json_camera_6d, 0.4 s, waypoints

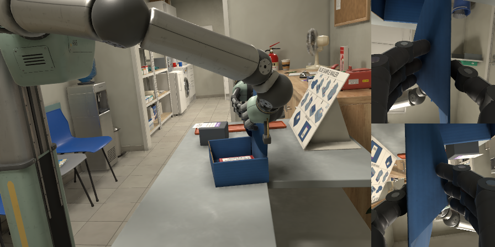R 214 -12 912, 8 26 96, -100 6 7, 30, tips 0 -28 145, 23 12 147, 0 20 146, -23 27 146. L 218 -47 1069, 0 66 -75, 100 -7 -6, 28, tips 0 25 145, 23 -12 147, 0 -20 146, -23 -26 147. Base. Camera 393, -10 -97 -22
{"right": {"position": [0.214, -0.012, 0.912], "rotation": [0.044, 0.964, -0.261, -0.996, 0.063, 0.067], "gripper": 0.030, "thumb": [0.000, -0.028, 0.145], "index": [0.023, 0.012, 0.147], "middle": [0.000, 0.020, 0.146], "ring": [-0.023, 0.027, 0.146]}, "left": {"position": [0.218, -0.047, 1.069], "rotation": [0.096, 0.744, 0.661, 0.995, -0.073, -0.063], "gripper": 0.028, "thumb": [0.000, 0.025, 0.145], "index": [0.023, -0.012, 0.147], "middle": [0.000, -0.020, 0.146], "ring": [-0.023, -0.026, 0.147]}, "base": [0.000, 0.000, 0.000]}

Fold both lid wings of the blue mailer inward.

{"right": {"position": [0.216, -0.012, 0.913], "rotation": [0.044, 0.964, -0.261, -0.996, 0.064, 0.068], "gripper": 0.000, "thumb": [0.000, 0.000, 0.134], "index": [0.023, -0.003, 0.140], "middle": [0.000, 0.004, 0.141], "ring": [-0.023, 0.013, 0.143]}, "left": {"position": [0.221, -0.047, 1.068], "rotation": [0.097, 0.744, 0.662, 0.995, -0.074, -0.062], "gripper": 0.000, "thumb": [0.000, -0.006, 0.131], "index": [0.023, 0.006, 0.139], "middle": [0.000, -0.002, 0.141], "ring": [-0.023, -0.008, 0.141]}, "base": [0.000, 0.000, 0.000]}
